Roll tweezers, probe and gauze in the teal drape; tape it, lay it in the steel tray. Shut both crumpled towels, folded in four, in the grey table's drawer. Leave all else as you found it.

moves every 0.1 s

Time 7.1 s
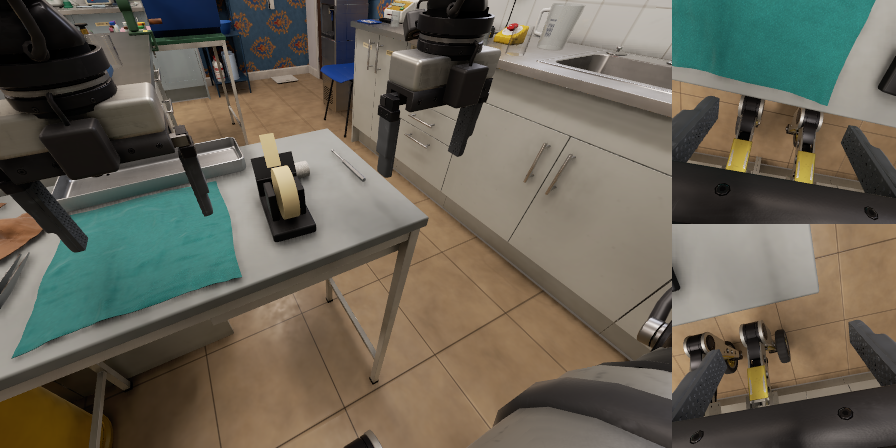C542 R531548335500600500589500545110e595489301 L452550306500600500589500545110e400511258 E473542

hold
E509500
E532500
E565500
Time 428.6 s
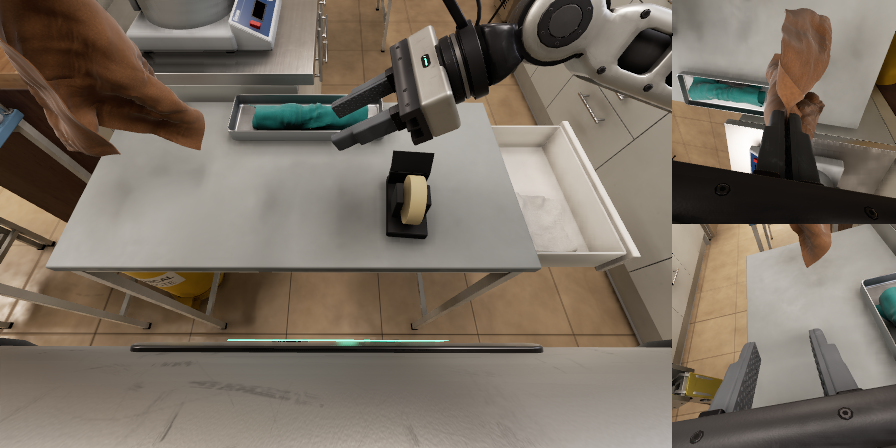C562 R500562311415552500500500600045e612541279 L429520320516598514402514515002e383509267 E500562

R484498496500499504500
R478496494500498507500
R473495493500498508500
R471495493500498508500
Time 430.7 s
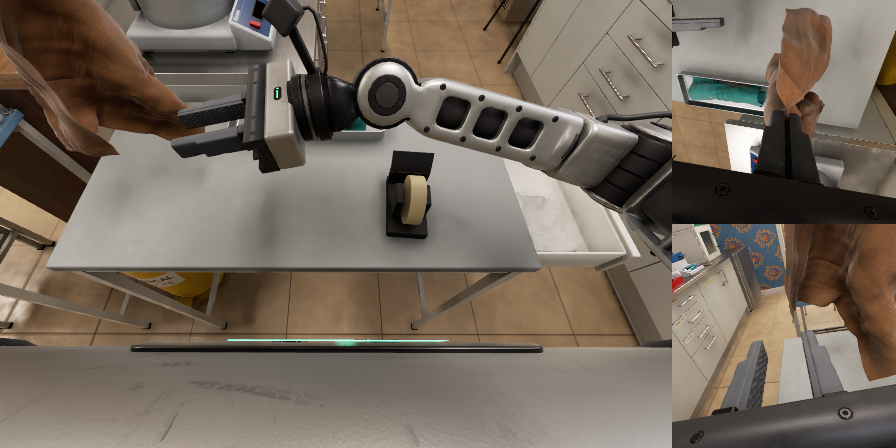C562 R458556302402516490490500599032e582559292 L429520320516598514402514515002e383509267 E500562

R484503504499499502500
R481504504500499502500
R480504503500499502500
R480503503
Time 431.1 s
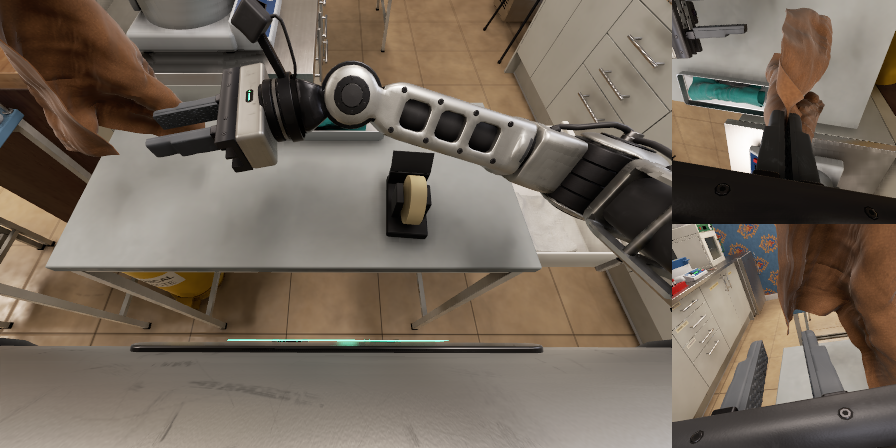C562 R450558303402512488488500599032e574563293 L429520320516598514402514515002e383509267 E500562

R480503502500500502497e481502503
R479502501500500502497e481502503
R479503500
R479503499
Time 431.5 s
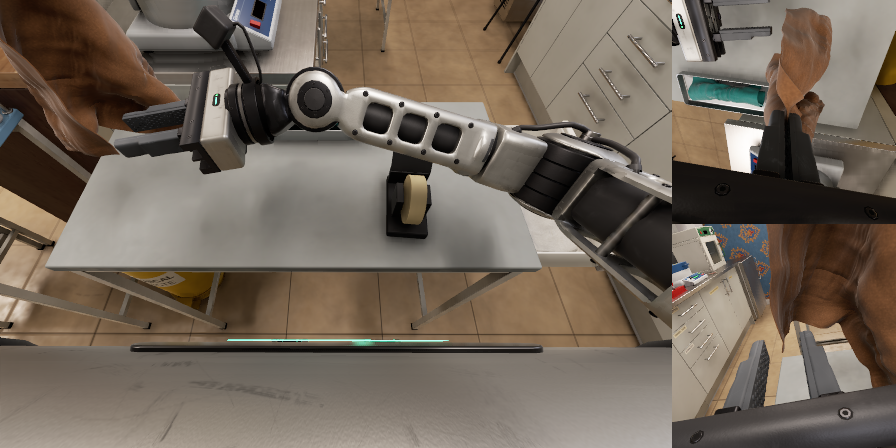C562 R440559303401510488488500599029e565564294 L429520320516598514402514515002e383509267 E500562

R480502498500500500500 L500500500
R481501498
R482502498
R487501498
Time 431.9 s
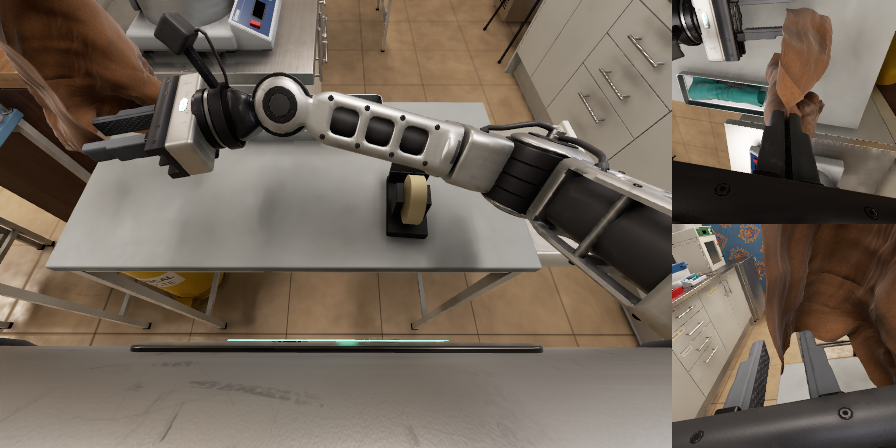C562 R432559302401510487487500599029e557564294 L429520320516598514402514515002e383509267 E500562

R493501498
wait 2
R500500500
hold
R500500500500500500487
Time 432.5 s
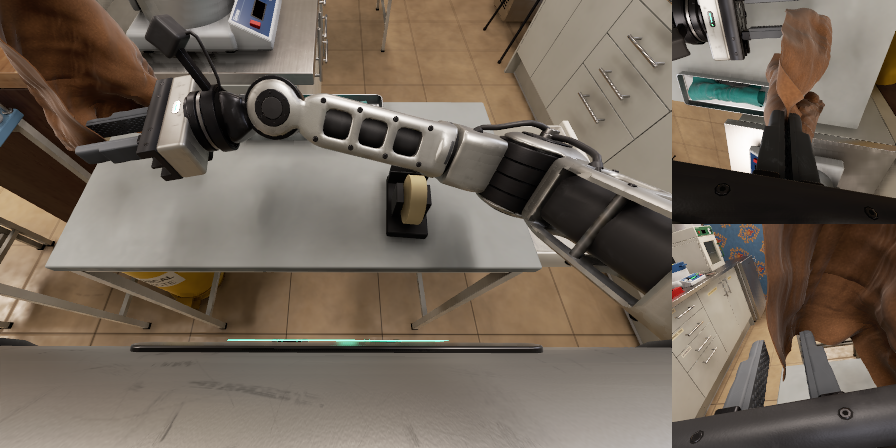C562 R431559302401510488488500599029e555564294 L429520320516598514402514515002e383509267 E500562

hold
hold
hold
R500500500500500500484
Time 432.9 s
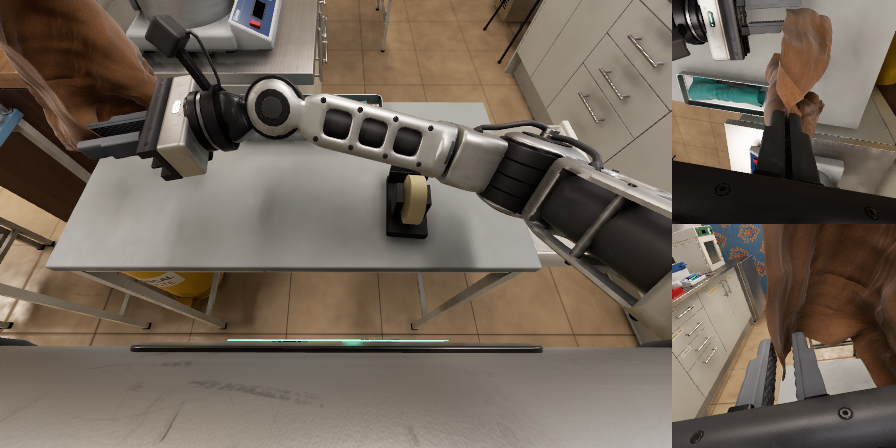C562 R431559302401510488488500599016e555564294 L429520320516598514402514515002e383509267 E500562

hold
hold
hold
hold
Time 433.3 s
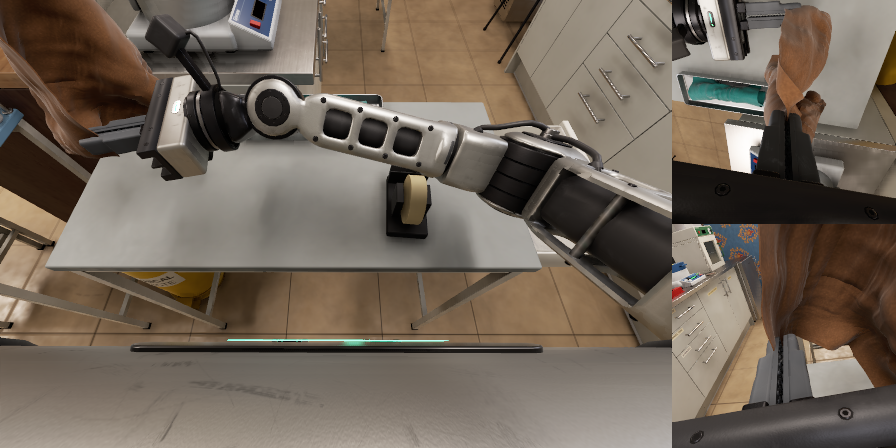C562 R431559302401510488487500599002e555564294 L429520320516598514402514515002e383509267 E500562

hold
hold
hold
hold
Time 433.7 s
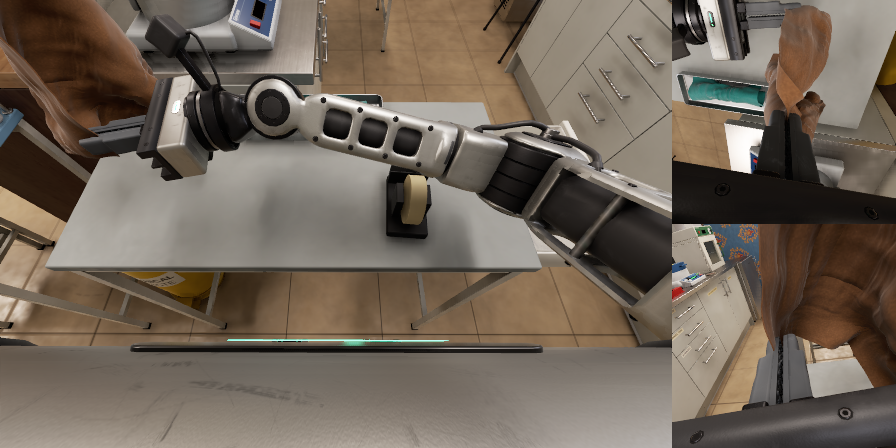C562 R431559302401510488487500599002e555564294 L429520320516598514402514515002e383509267 E500562

hold
hold
R501500500500500499500 L500500500500499500500e500496498
R503499500500500498500 L500499500499498500500
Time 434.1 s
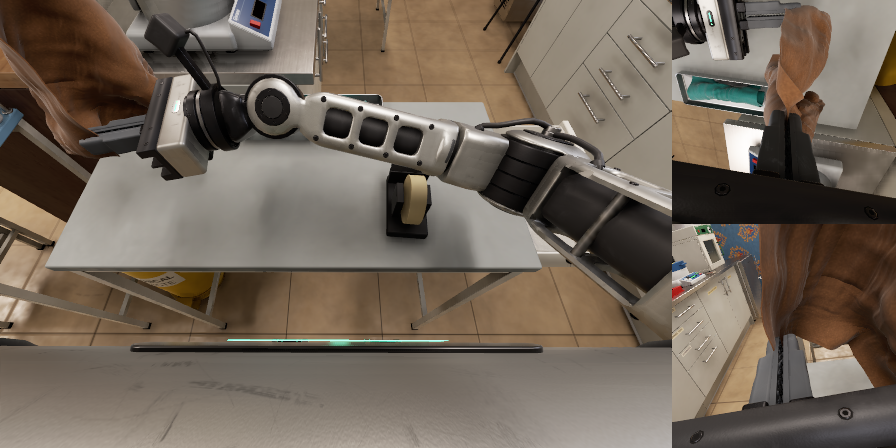C562 R431559302401511487487500599002e555564295 L429520320516598514402513515002e383508266 E500562

R505499500500500497500 L501498500498497499500
R506499499500500496500 L502499500498495498500
R508499498500500495500e510479510 L502498499497493498500
R511498499501501493500e513473512 L502498499496492498500e501493498
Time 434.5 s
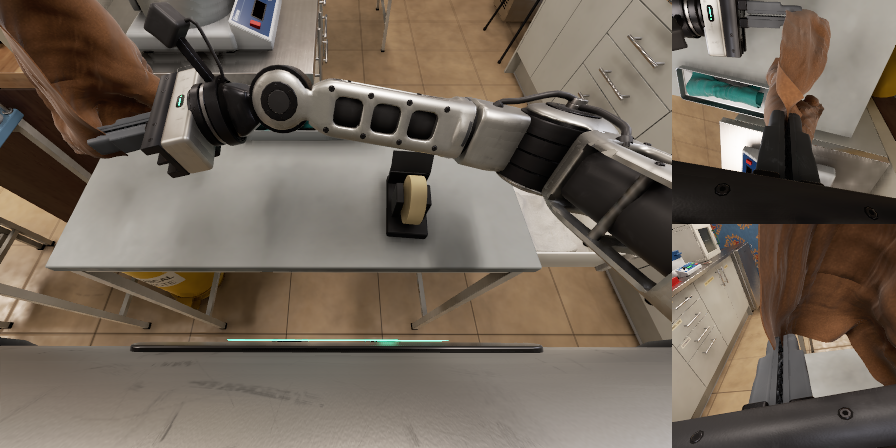C562 R434559301402518488488501599002e559558298 L430520319517598511402517505002e383507267 E500562

R515497499501501491500e515472511 L502498499495490497500
R518496498500501490500e515470510 L502498498494487496500
R519496499500501489500 L502499498493486496500
R520496499501501488500 L501499499493486496500
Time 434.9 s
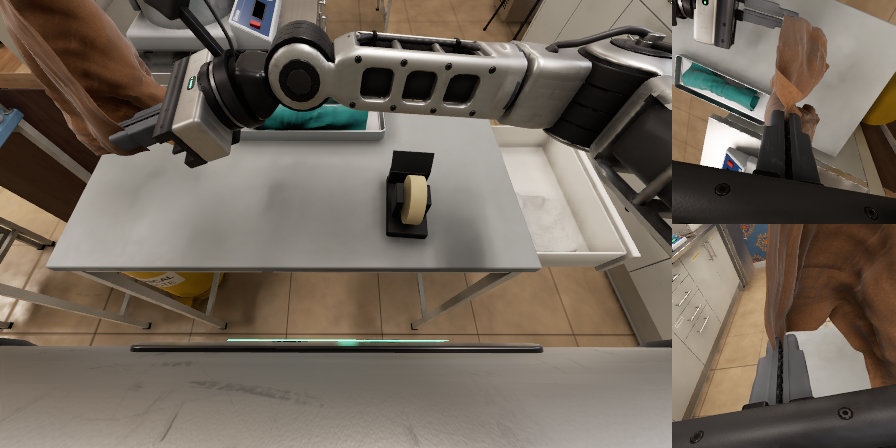C562 R442557301406533490490501599002e565545302 L431519319521598505404522484002e384505267 E500562

R521495499501500488500 L501500498493486496500
R522495499500500488500 L500502497493485496500
R523495500500501488500 L499503497493485495500
R523494500501501488500 L499503497493486495500
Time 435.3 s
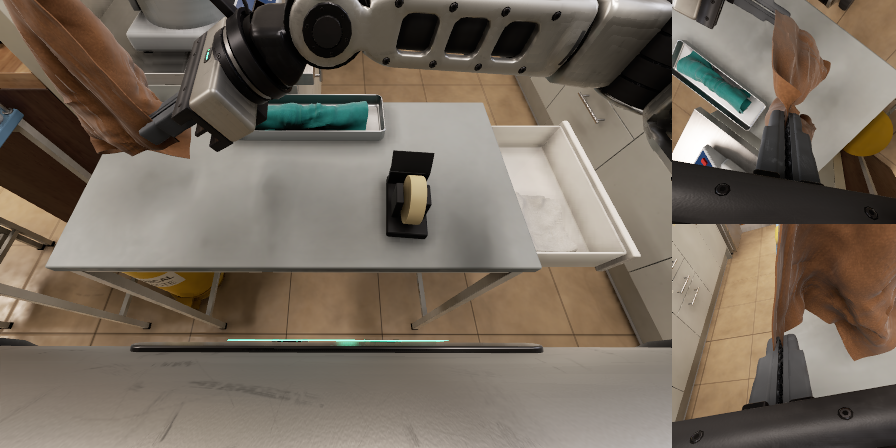C562 R452555301414550492492502600002e571534304 L430520318527596500412525461002e383506267 E500562

R522494500501501488500 L500504496493486496500
R522494500500501487500 L501505496493485496500
R522493501500500487500 L501507495493486496500
R522492502501500488500e507476498 L500509495493486496500e494504490
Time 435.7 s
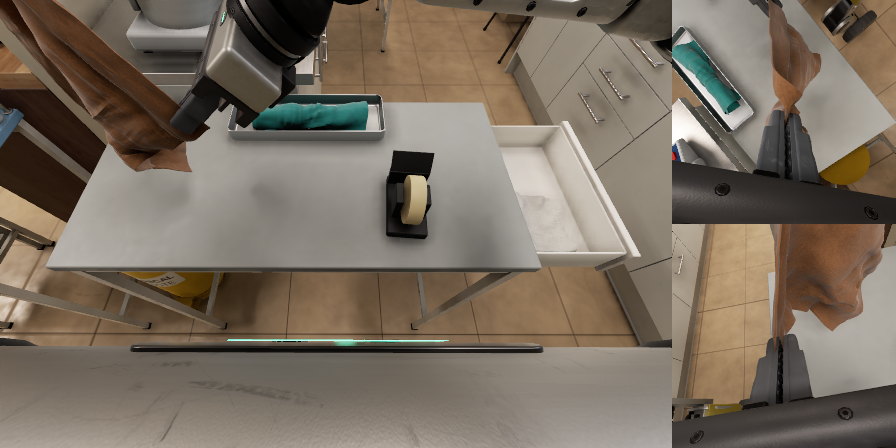C562 R462551302424565493493502600002e575525303 L431523316534594497424525440002e382508265 E500562

R522492502501501488500 L501511494493485496500
R521492502501501488500 L501512494493486496500
R520492503500501488500 L501513494493486495500
R519493504500501488500 L501513494493485495500
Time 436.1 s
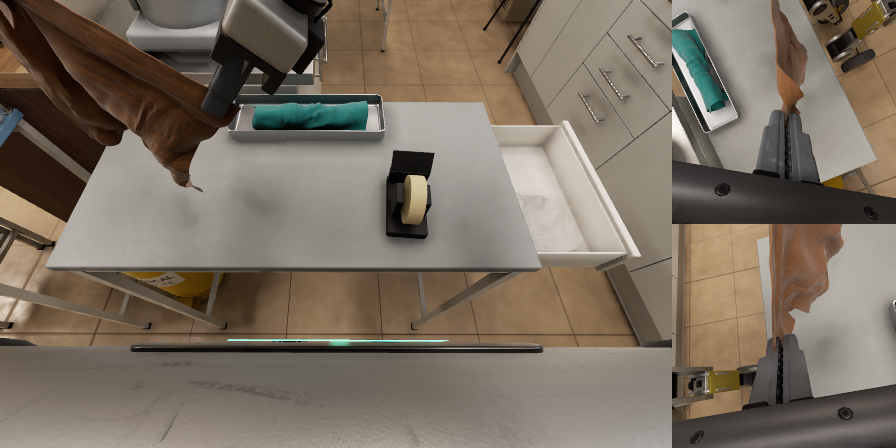C562 R470548303436576495495502600002e577515302 L432528313540591495439523424002e379511260 E500562

R518493503501501488500 L503514494493486496500
R517493503501501487500 L505515494493486496500
R516494503501501487500 L506515494493485496500
R516495503501501488500 L506516494493485496500
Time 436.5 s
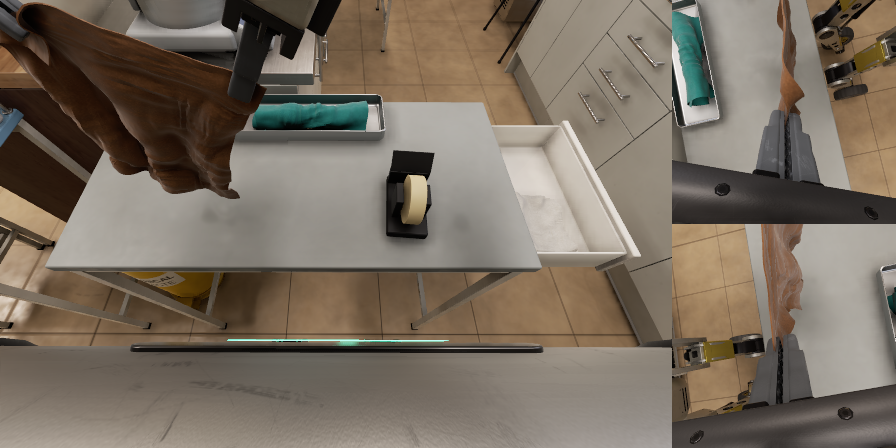C562 R479545304453588497497501600002e576508301 L434535310548587495462516409002e376515255 E500562

R515496503500501488500 L507516494493486496500
R514497502500501488500 L507515494493486496500
R513497502501501489500e493484497 L507514495493486497500
R513498502501501489500 L507513495494487497500
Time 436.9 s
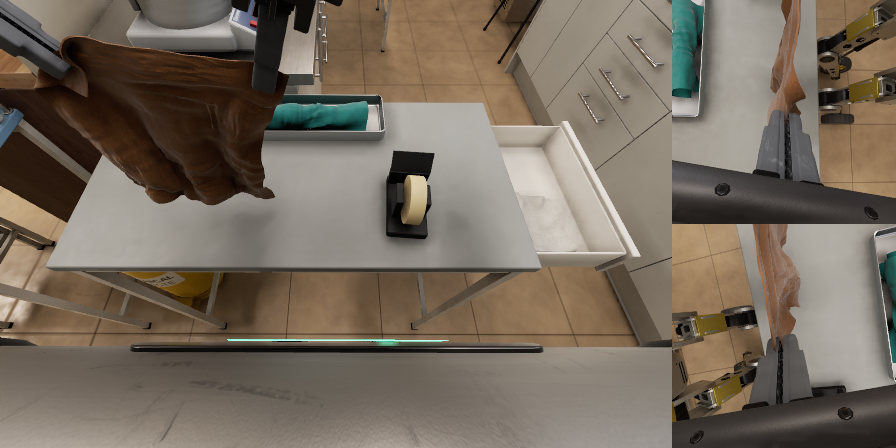C562 R484543305467594498498501600002e574502300 L438541308554584497481509402002e374518250 E500562

R511499503501501490500 L506512496495489497500
R509499502500501492500 L505510497496491498500
R507499501500501493500 L504508498496493498500
R506500501501501495500 L502506498497494499500
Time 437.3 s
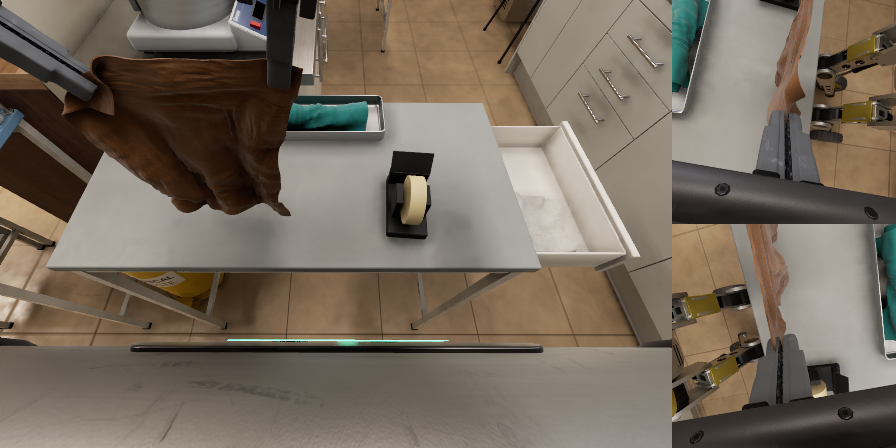C562 R488543306480598499500500600002e571498299 L442546306559581499497501400002e373520247 E500562

R504501501501500497500 L500504499498496500500
R503500501500500497500 L500503500499497500500
R502500501
hold
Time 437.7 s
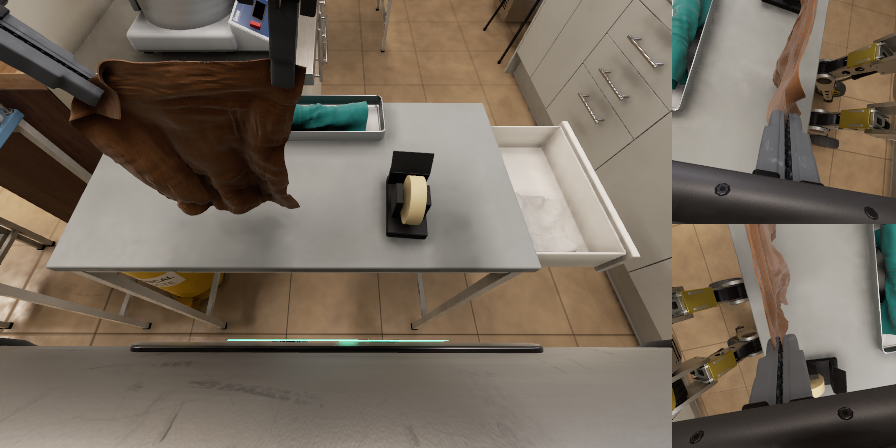C562 R489543306483598500500500600002e569497299 L442547306559580500501500400002e373521246 E500562

hold
hold
hold
hold
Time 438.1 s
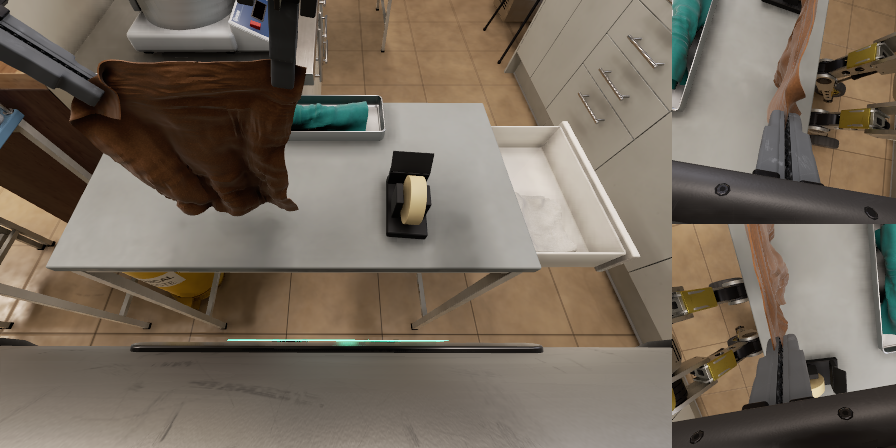C562 R489543306483598500500500600002e569497299 L442547306559580500501500400002e373521246 E500562

hold
hold
hold
hold
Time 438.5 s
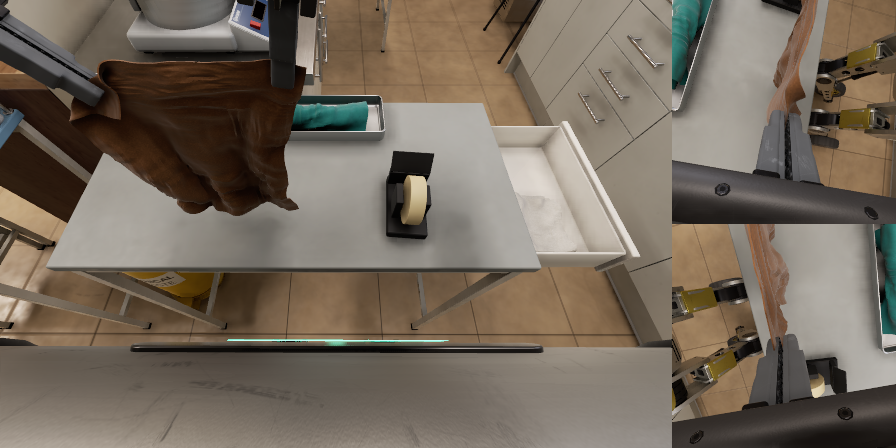C562 R489543306483598500500500600002e569497299 L442547306559580500501500400002e373521246 E500562

hold
hold
hold
hold
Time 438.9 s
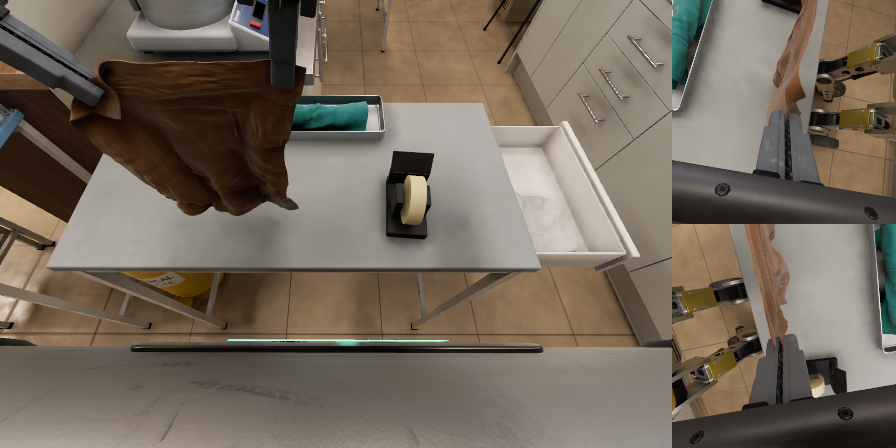C562 R489543306483598500500500600002e569497299 L442547306559580500501500400002e373521246 E500562

hold
hold
R502500499 L498500498
R502500496499500500500 L499501495499500501500
R503500492498500500500 L501501491498500501500
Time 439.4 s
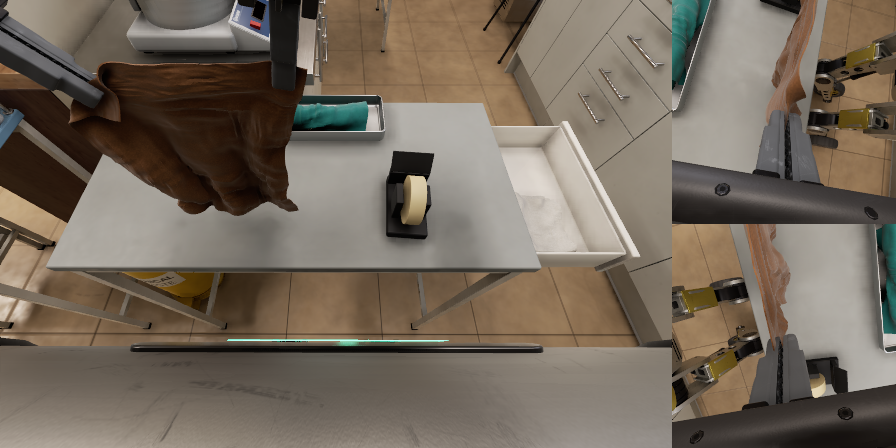C562 R489543305483598499499501600002e570497299 L443547305559580500501499400002e373521246 E500562

R504501488497501500500 L502501488497501502500
R505501483496501500500 L503501483496501502500
R505501480495500500500 L504501479495500501500
R504502477494500500500e506499498 L503502477495500501500
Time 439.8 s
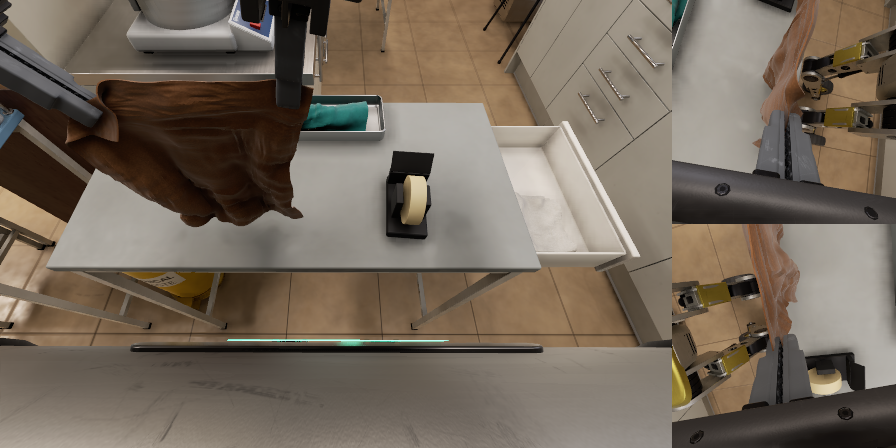C562 R491543298483598494500506600002e572498299 L445547298559581495501493400002e372521243 E500562

R503503477494500500500 L502503477495501501500
R502503476494500500500 L500503476495501501500
R501504474494500500500 L499505474494501501500
R500507474494500500500 L498507474494501501500
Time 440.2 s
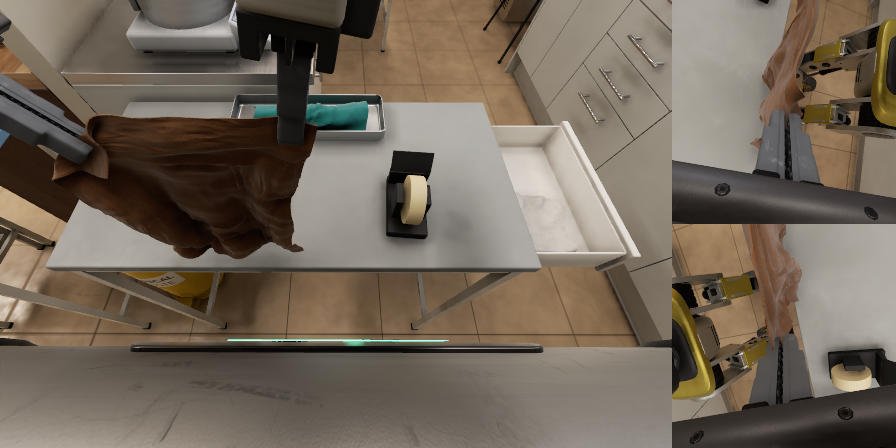C562 R492545287483597486500515599002e573498299 L446549287558580488500485401002e372523238 E500562

R500509475494500500500 L498508475495500501500
R500510479495500500500 L498510479495500500500
R500512483495500501500 L498513483495501500500
R500517487496500501500 L498517488496501501500
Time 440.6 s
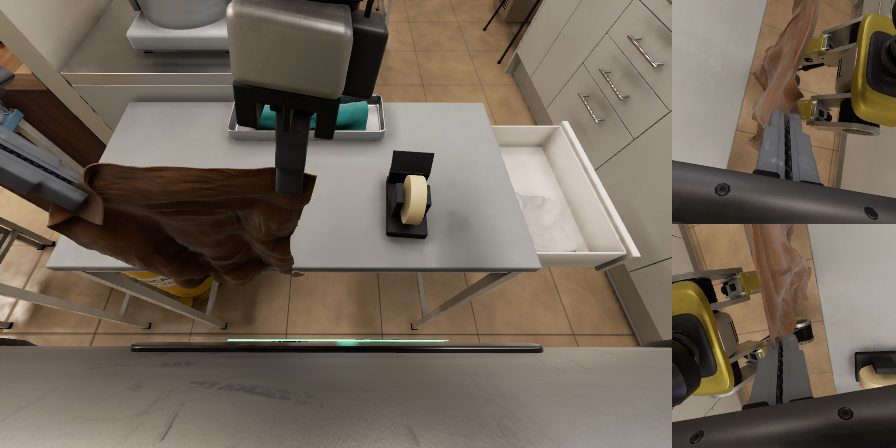C562 R492549278483596478500522598002e572501300 L446553278559579482501478403002e371525231 E500562

R500522490497500500500 L498521492498501501500
R500524493497500500500e499510503 L498524494498501501500
R500524496 L498525496
R500523499499500500500 L498524499
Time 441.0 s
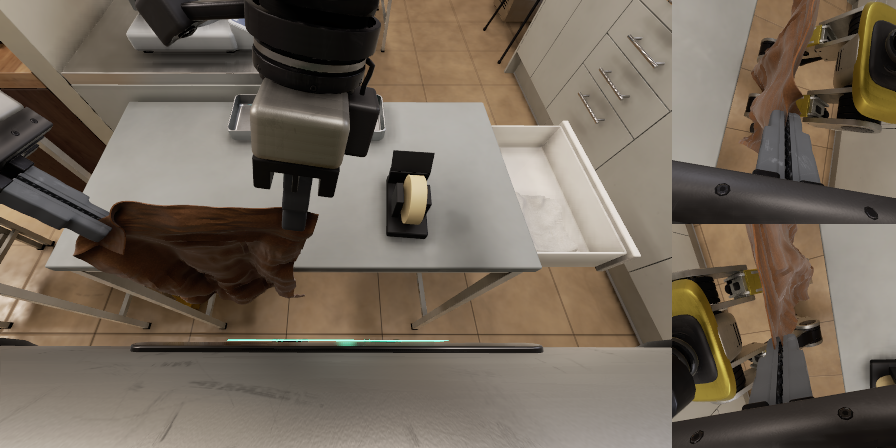C562 R492557275483595475500525597002e572505301 L446562275559578479500474403002e371526228 E500562

R500522500 L498522501
R500519501 L498519502
R501515502 L498515502
R501510501 L498510502
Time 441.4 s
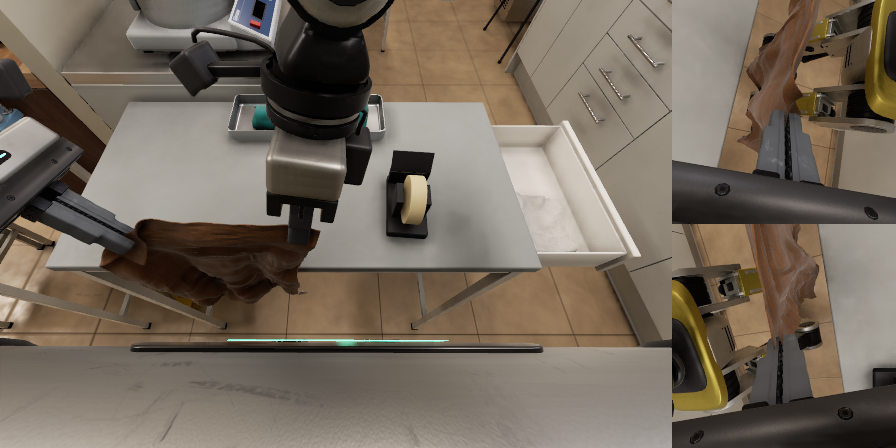C562 R492567276483595475500526597002e572510302 L445571275559578479500474403002e371526228 E500562

R500506501 L498506502
L498504501
R500501500
hold
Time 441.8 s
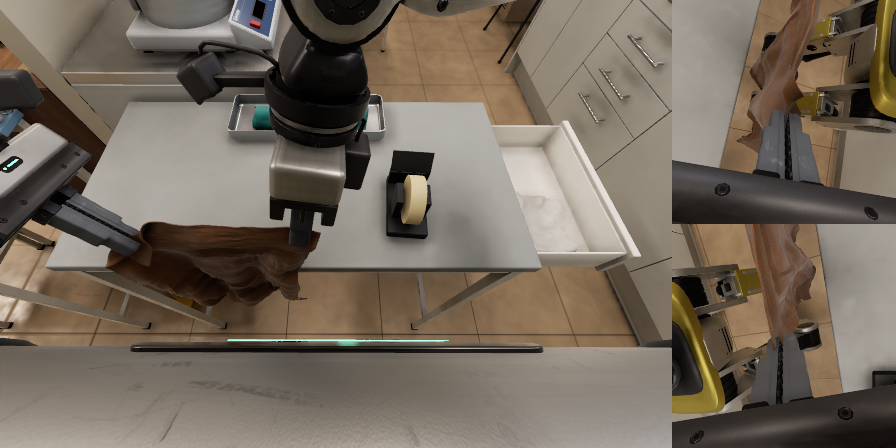C562 R491568276483595475500526597002e572511303 L445573276558579479500474403002e371526228 E500562

hold
hold
hold
hold
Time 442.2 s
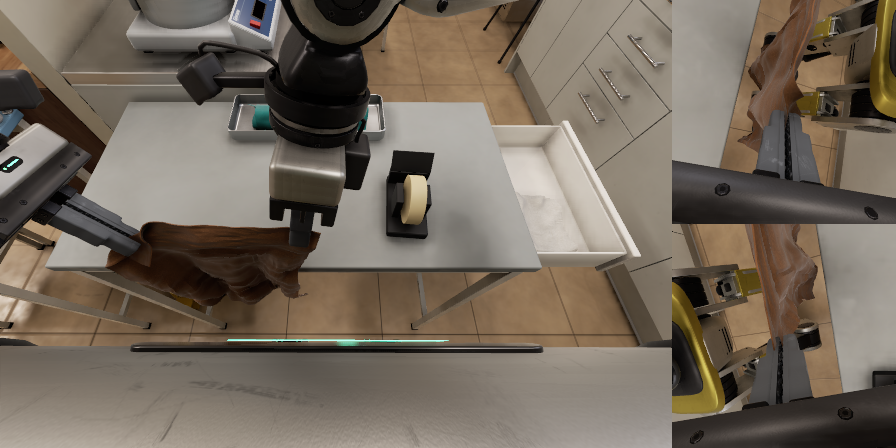C562 R491568276483595475500526597002e572511303 L445573276558579479500474403002e371526228 E500562

hold
hold
hold
R500502500 L498501501
R500503500 L498503501
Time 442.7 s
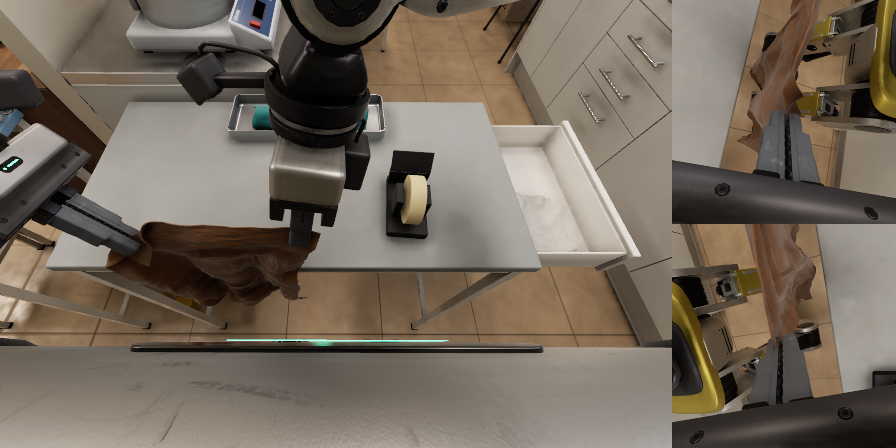C562 R491569276483595475500526597002e572511303 L445573276558579480501474403002e371526228 E500562

R501504501 L499504501
R501505501 L499505502
R500507502 L499507503
R500509503 L499509504
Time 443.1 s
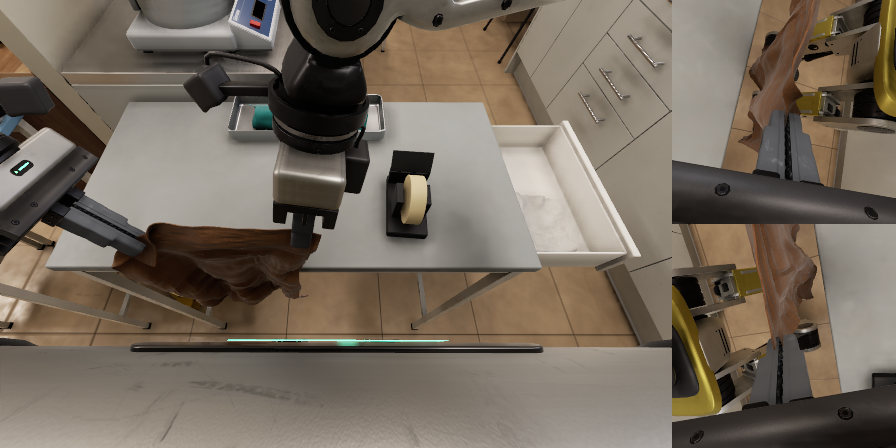C562 R491571277483595475500526597002e572512303 L446575276558579479500474403002e371526230 E500562

R500511504 L499511505
R500512505 L499512506500500500500
R500512507499500500500 L499512508499501500500
R500512509498500501500 L498512510
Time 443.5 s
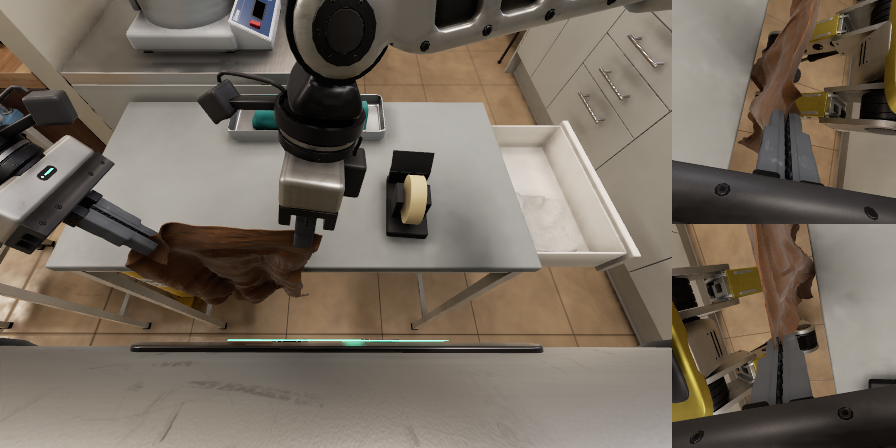C562 R492576279483595474500526597002e572515303 L446580279559578479500474404002e371526233 E500562

R500511512e501505500 L499511512499501501500
R500511514498500500500 L499511513499500501500
R500509515 L498510514499500500500
R500509516499500500500 L499508515499501500500
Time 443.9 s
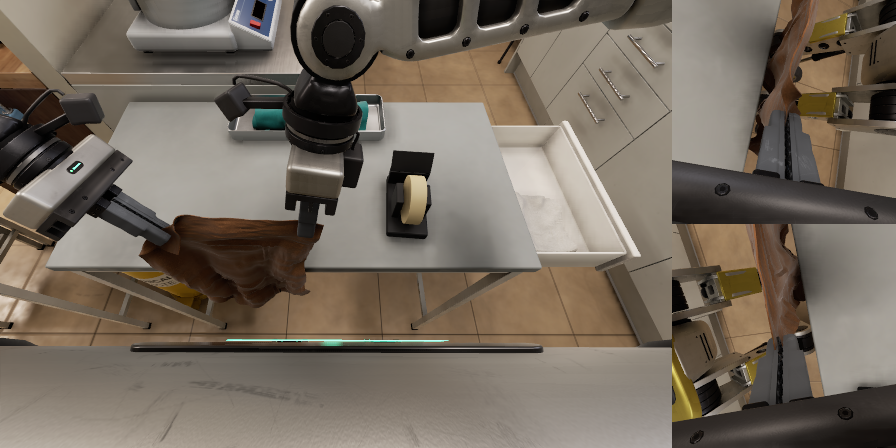C562 R492580284483594472500529596002e572518304 L446584284559578477500472404002e372527240 E500562

R500507517499500501500 L499506515499501501500
R500506516e502505499 L499506515e503498516
R500506516499500500500e499505501 L499505515e502497516
R500506517 L498504516500500500500
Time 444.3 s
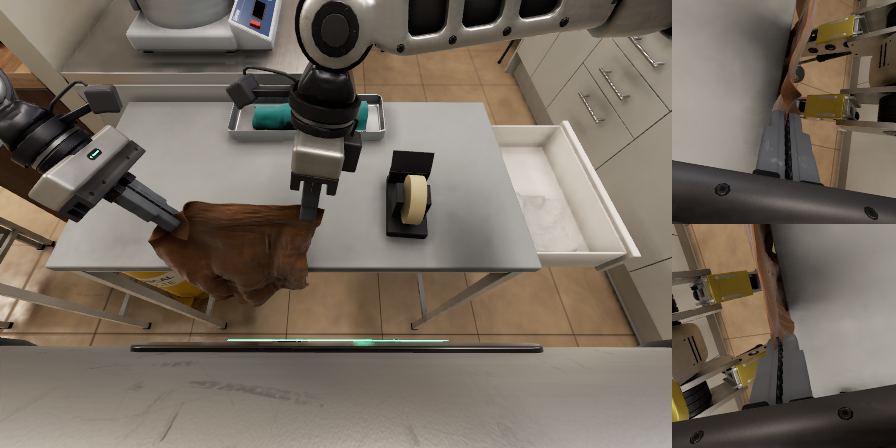C562 R492583292483594470500530595002e572521304 L446587291558578476500471404002e373526247 E500562

R500505518 L499504516499500500500
R500504518 L499504516
R500504517499501500500 L499503516500501501500
R500503517 L499503517
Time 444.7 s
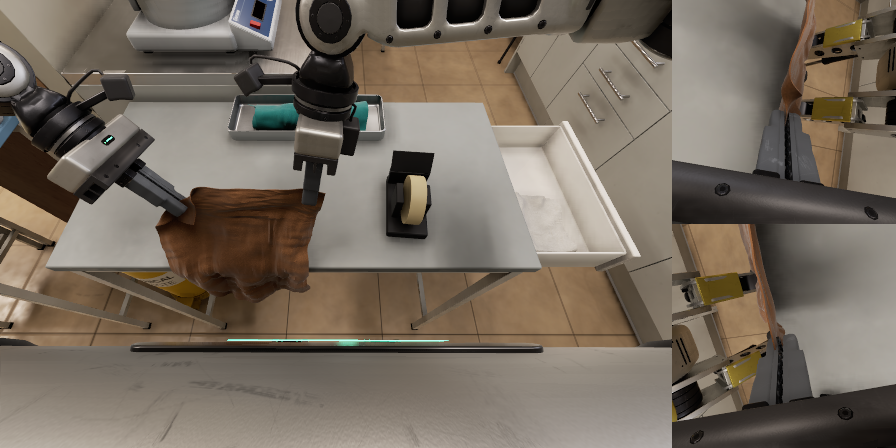C562 R492585300483594470500531595002e571523304 L446588298559577475501469405002e375527253 E500562

R500503518 L499502517
R500503519502500500500 L499502517502501500500
R500503519 L498502518
R500502519503500501500 L498502518502500501500
